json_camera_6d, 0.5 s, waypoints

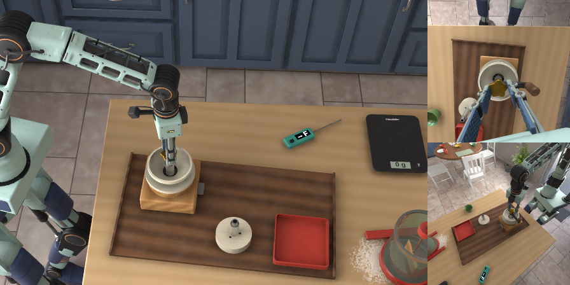R -121 24 1756, -2 58 81, -25 -79 56, 42. Camera 2551, 2 -59 -81
{"arm": {"position": [-0.121, 0.024, 1.756], "rotation": [-0.969, 0.187, -0.162, -0.247, -0.789, 0.562], "gripper": 0.042}}

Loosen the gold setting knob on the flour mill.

{"arm": {"position": [-0.122, 0.025, 1.755], "rotation": [-0.331, 0.762, -0.556, -0.944, -0.279, 0.178], "gripper": 0.033}}
